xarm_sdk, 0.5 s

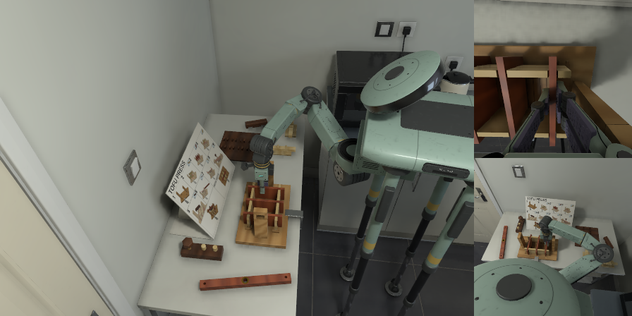R 563 88 85, 0 1 -100, 18 -98 -1, 9. Base. Camera 259 1049 1227, 28 -67 -69, -94 -33 -7
arm.set_servo_cartesian([563.0, 87.7, 85.2, -179.5, 0.1, 10.3])
arm.set_gripper_position(64)
base.move(0.0, 0.0, 0.0)

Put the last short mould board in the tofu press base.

arm.set_servo_cartesian([563.1, 87.7, 83.1, -179.5, 0.1, 10.3])
arm.set_gripper_position(179)
